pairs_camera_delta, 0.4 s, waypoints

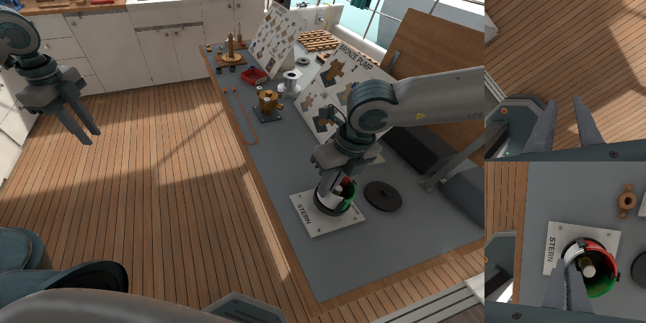R 218 77 544, 1 65 76, 96 -22 18, 6. L -422 -71 574, 1 65 76, 14 -76 64, 29. Base. Camera 579, 0 -65 -76

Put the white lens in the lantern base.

R: position x=-1 y=+7 z=+9 rotation rx=+0.0 ry=+0.0 rz=+0.1 grip=-6 | L: position x=+0 y=+0 z=+0 | base forward=+0 left=+0 turn_left=+0.0
